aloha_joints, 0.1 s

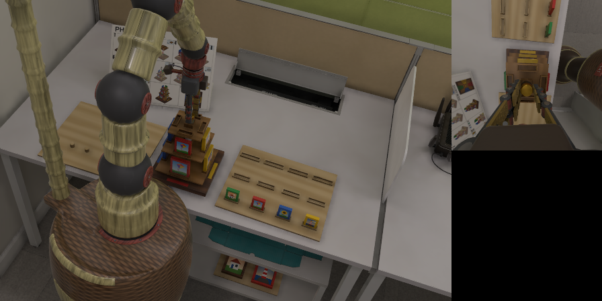R joints -16 3 37 104 0 36 83, 483 131 270, 0 0 -100, -92 -39 0, 28. Torso joints 307. Base. Camera -556 -586 1454, 60 33 -73, 56 -82 9
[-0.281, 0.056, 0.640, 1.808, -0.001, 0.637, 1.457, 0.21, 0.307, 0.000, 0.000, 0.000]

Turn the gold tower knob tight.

[-0.284, 0.058, 0.639, 1.806, 0.001, 0.640, 2.016, 0.13, 0.307, 0.000, 0.000, 0.000]
